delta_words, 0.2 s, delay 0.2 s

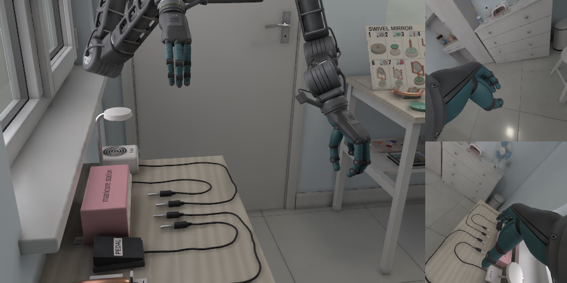R -69 245 979, 0 100 0, 15 0 -99, 96, tips 15 -12 123, 21 106 124, 4 106 125, -13 107 122. L 317 457 923, -6 100 -8, -68 2 74, 24, tips 15 -27 124, 23 -66 125, 7 -66 125, -10 -40 66. Camera 539, 0 39 92, 100 -1 0

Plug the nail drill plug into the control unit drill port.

R left 6 away 1 cw 1 L left 7 near 4 cw 1 open 1t500500500i500500500m500500500r500500500
